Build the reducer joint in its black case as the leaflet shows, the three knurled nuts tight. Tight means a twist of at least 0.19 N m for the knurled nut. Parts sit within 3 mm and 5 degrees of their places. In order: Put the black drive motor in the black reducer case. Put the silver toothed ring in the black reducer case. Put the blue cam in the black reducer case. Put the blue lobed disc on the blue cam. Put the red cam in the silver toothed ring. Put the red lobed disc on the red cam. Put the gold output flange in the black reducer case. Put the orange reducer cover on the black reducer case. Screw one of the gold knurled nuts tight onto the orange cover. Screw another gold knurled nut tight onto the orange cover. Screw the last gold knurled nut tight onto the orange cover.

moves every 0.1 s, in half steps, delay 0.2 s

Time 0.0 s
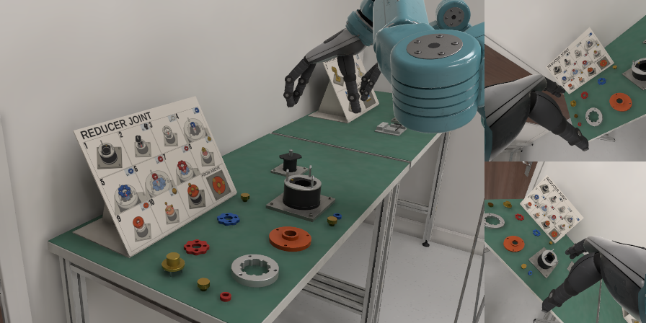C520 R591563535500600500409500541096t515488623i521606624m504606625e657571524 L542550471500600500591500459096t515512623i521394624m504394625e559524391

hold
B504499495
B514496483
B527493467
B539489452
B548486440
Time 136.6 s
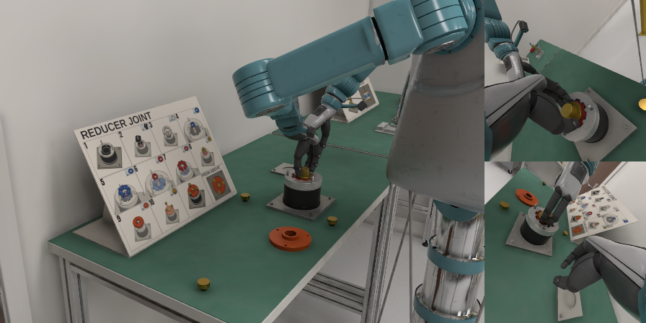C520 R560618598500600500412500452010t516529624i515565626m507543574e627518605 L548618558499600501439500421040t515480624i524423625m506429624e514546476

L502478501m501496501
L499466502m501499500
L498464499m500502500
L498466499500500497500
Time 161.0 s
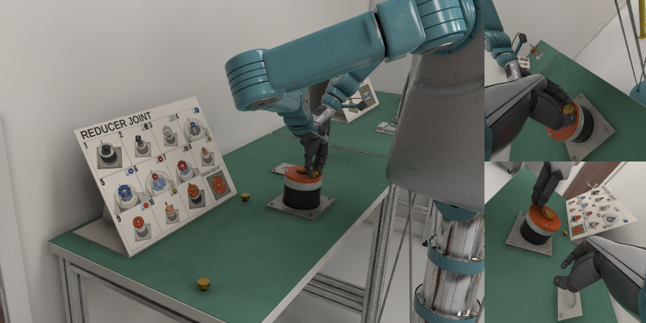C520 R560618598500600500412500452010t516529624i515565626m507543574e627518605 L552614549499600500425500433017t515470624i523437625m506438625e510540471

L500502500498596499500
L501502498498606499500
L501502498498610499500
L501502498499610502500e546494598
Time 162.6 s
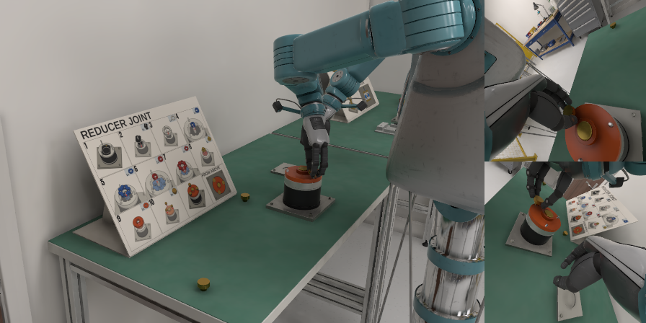C520 R560618598500600500412500452010t516529624i515565626m507543574e627518605 L552614549500600500473500596025t515473625i523434625m506434626e532538512

L500502500500446500500m500499500
L498502499502420501500e464508460
L500502500500402500500
L500500500500396500500
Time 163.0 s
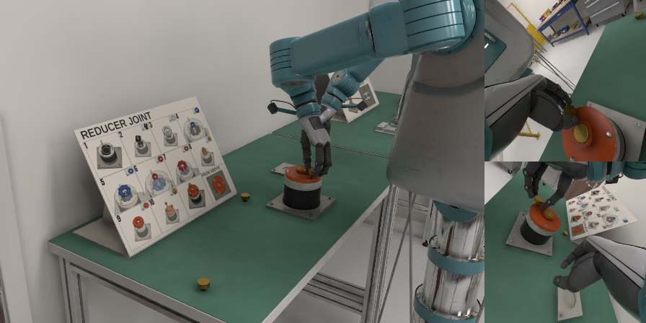C520 R560618598500600500412500452010t516529624i515565626m507543574e627518605 L552614549499600500440499580026t515474624i523434625m506433626e528540508

L500500500501396498500e447508419
L500498500501396498500
L500498500501396498500
L501500498501396498500e461496409
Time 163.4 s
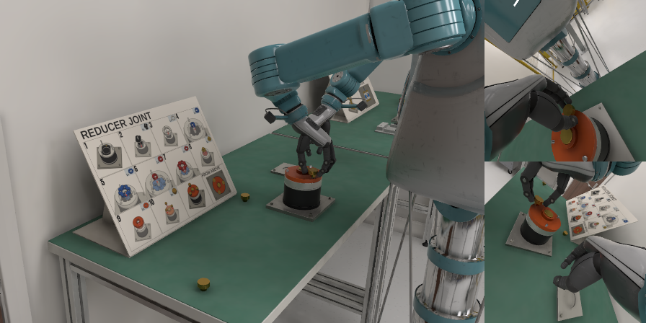C520 R560618598500600500412500452010t516529624i515565626m507543574e627518605 L552614549499600500401499516026t515474625i523433625m506433626e518541492

L501500498503400500500
L500500500503408500500
L501500498501416498500
L503500500501422498500e494510449
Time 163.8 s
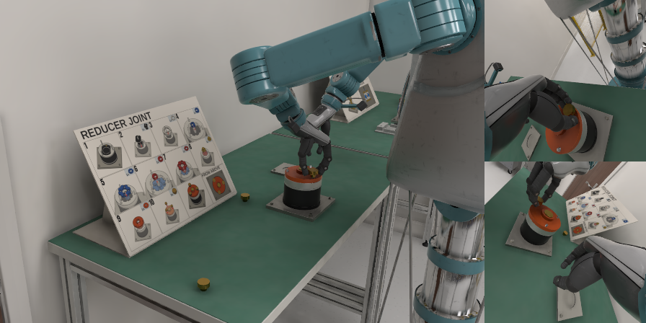C520 R560618598500600500412500452010t516529624i515565626m507543574e627518605 L552614549499600500420499440026t515474625i523433625m506433626e511540475

L504498501501422498500e512546442
L504498501501418498500e535584437
L500500500500408500500e553596442
L496500499500398503500
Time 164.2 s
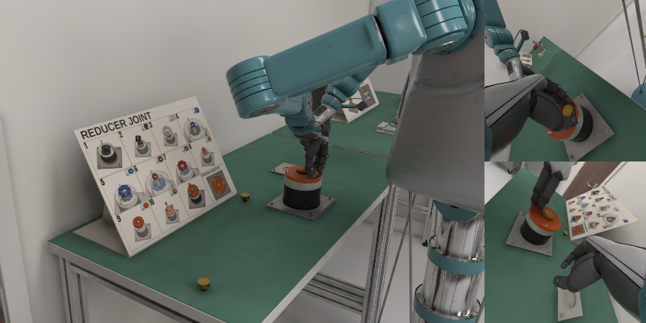C520 R560618598500600500412500452010t516529624i515565626m507543574e627518605 L553614549500600500458500409026t515474625i523433625m506433626e513549464

L496498502500394503500
L499500502502394501500
L500500500502394501500
L500500500500394503500e580566549
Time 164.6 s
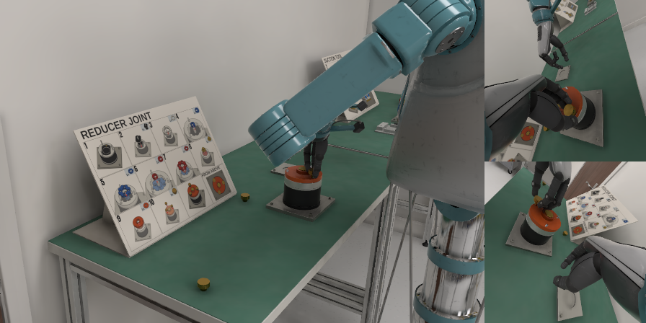C520 R560618598500600500412500452010t516529624i515565626m507543574e627518605 L552614549501600500531500405026t515474625i523433625m506433626e526566460

L502500501499394502500
L502500501499402502500t500495500i501503501m500505500
L503500500499420502500t500494500i501504501m500506500
L504502498499444502500t500499500i500505500e545514544
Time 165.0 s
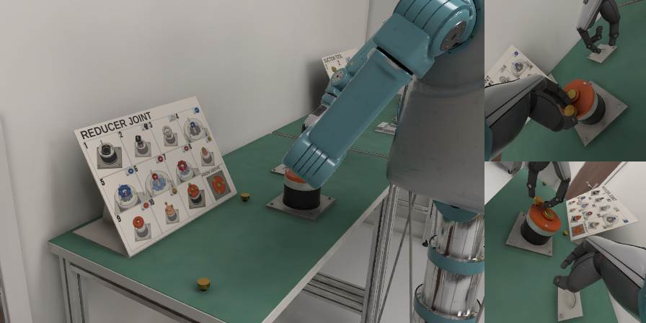C520 R560618598500600500412500452010t516529624i515565626m507543574e627518605 L552614549501600501588500452025t515474625i524434625m506434626e543578470

L503502500497472500500t501495499i499501499m500501499
L502502501497498500500t502489497i499503498m500503497
L500500500497524500500t502483495i499506498m500506497
L500500500499550502500t502488497i499504499m500505498
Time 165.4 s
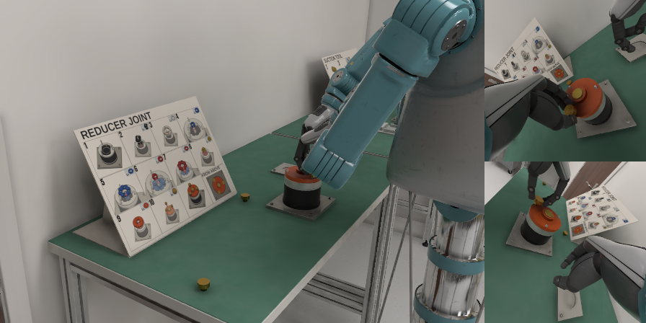C520 R560618598500600500412500452010t516529624i515565626m507543574e627518605 L552614549500600501597500475019t514471624i524437625m506437625e549580476

L499500502500578500500t501487496i499506498m499506498
L499500502500596500500t501485496i499507498m499507498e419458441
L499500502500604500500t501483495i499508498m500507497
L500500500498604499500t501482494m500507497
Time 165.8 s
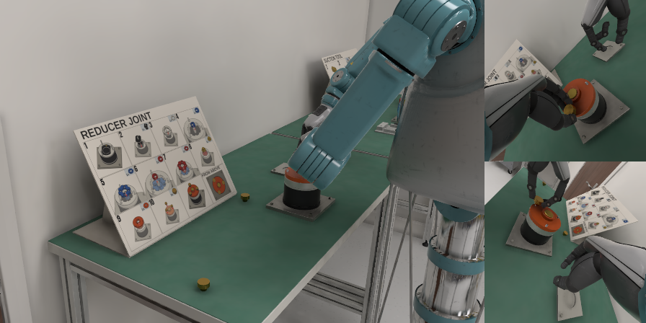C520 R560618598500600500412500452010t516529624i515565626m507543574e627518605 L552614549499600500572501431018t515470624i523437625m506438625e537575466

L500500500498604499500
L500500500500606497500e429424482
L501500498500604497500
L501500498500600497500
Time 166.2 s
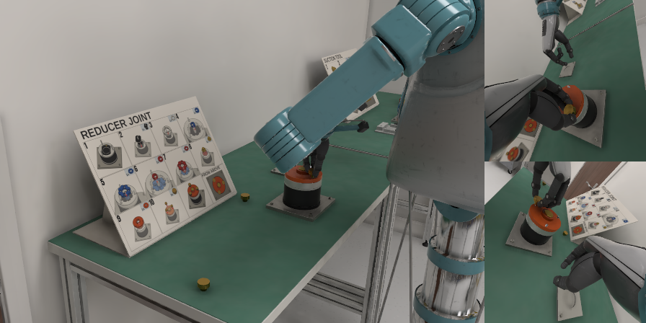C520 R560618598500600500412500452010t516529624i515565626m507543574e627518605 L552614549499600499504499400017t515470624i524437625m506438625e522561459

L501502498500594497500e456428542
L500500500498588499500
L500500500498586499500
L500500500500590500500
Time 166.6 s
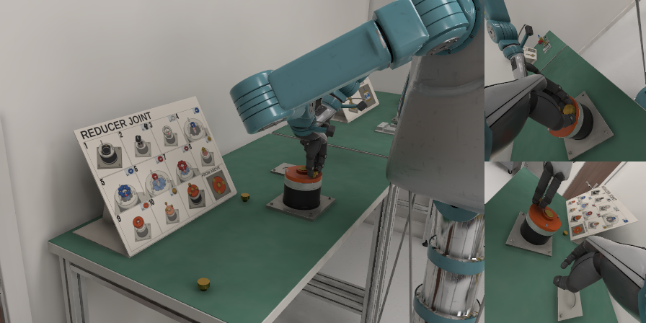C520 R560618598500600500412500452010t516529624i515565626m507543574e627518605 L552614549499600500440499420017t514469624i524437625m506438625e512546467

L500500500501594498500
L500500500498600499500
L501500498500604500500
L501500498500604500500
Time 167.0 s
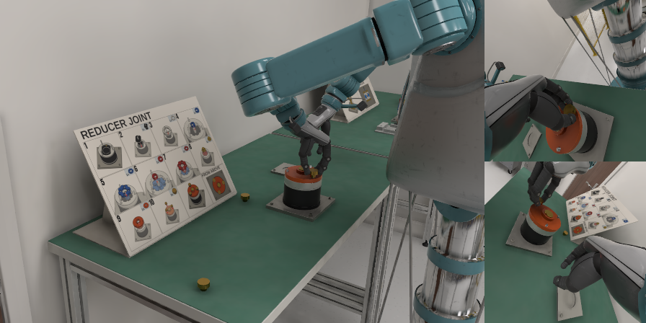C520 R560618598500600500412500452010t516529624i515565626m507543574e627518605 L552614549500600500401500486017t514469624i524437625m506438625e515546480

L501500498500604500500e542488593
L501500498499604502500
L501500498500604503500e547480582
L501500498500604503500
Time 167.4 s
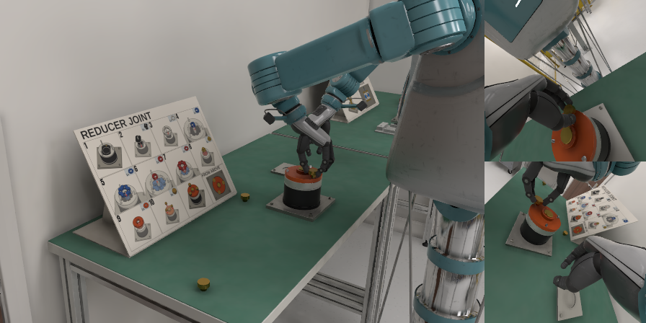C520 R560618598500600500412500452010t516529624i515565626m507543574e627518605 L552614549501600500418500558017t514470624i524437625m506438625e524544499

L501500498499596502500t501490498i500504499m500504499e540480558
L500500497499576502500t500499500i500501500m500501500
L498500499500550503500t500500499i500499500m500499500
L498500499500524503500t500500499i500498500m500498500
